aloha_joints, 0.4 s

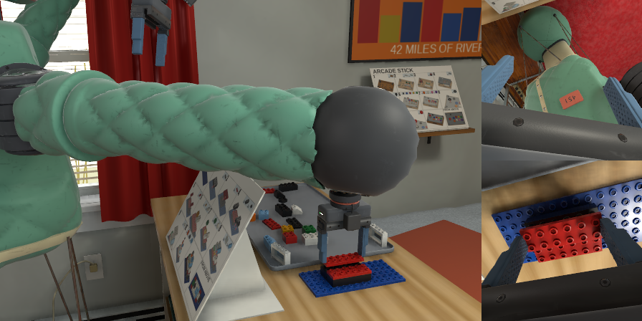R joints 95 69 -113 115 -97 71 -24, 667 -411 859, 0 0 -100, 94 -34 0, 88. L joints 142 23 -99 127 149 -65 42, 365 -90 1310, -21 -15 -97, -72 -65 26, 110. Torso joints 674. Base. Camera -42 -1020 1336, 55 79 -27, 82 -58 -2
[2.481, 0.398, -1.721, 2.225, 2.601, -1.141, 0.725, 1.00, 1.654, 1.210, -1.976, 2.008, -1.699, 1.244, -0.413, 0.80, 0.674, 0.000, 0.000, 0.000]

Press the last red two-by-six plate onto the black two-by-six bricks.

[2.482, 0.396, -1.721, 2.225, 2.601, -1.140, 0.726, 1.00, 1.651, 1.206, -1.977, 2.003, -1.699, 1.241, -0.414, 0.71, 0.674, 0.000, 0.000, -0.001]
